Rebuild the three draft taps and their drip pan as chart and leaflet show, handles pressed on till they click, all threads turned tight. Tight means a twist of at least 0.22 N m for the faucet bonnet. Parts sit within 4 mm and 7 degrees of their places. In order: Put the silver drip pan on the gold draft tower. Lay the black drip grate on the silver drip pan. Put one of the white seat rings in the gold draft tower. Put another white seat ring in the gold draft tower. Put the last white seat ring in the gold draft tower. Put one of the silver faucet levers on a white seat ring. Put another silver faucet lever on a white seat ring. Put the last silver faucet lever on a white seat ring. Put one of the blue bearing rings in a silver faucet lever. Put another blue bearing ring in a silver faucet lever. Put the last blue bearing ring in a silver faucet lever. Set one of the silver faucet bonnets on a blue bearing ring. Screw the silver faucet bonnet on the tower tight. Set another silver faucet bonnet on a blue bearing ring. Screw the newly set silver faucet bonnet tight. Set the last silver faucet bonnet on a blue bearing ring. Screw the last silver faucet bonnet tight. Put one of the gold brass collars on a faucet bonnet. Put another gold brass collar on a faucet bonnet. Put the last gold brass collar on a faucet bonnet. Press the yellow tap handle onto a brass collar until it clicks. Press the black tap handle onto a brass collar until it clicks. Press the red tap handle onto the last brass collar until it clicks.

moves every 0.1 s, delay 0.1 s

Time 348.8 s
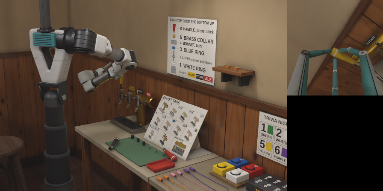C515 R456632900572501569499600499034t500479697i520512699m478513698e473596806

R492526448485496509500t500491502i506503501m496502501e528505476
R498530445482495511500m498501501e534502471
R501532445481494512500t500498501
R502533445480494512500t500499500
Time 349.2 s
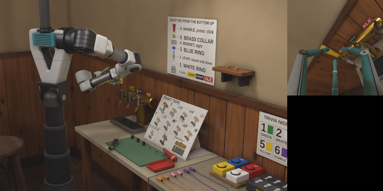C515 R453642883567521571489598481048t500470699i527515700m473515699e481598799

R502533446480494512500
R502534446480494512500
R502534447480494512500
R502534447479494513500e530493461
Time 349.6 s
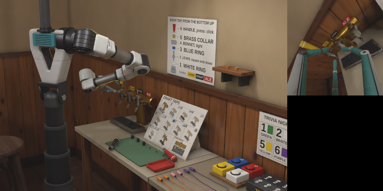C515 R453656864557547568478588458049t500469699i527515700m473515700e492599786

R502534447479494513500e529490460
R503534448480494513500e527489459
R503534448480494512500
R503535448480494512500
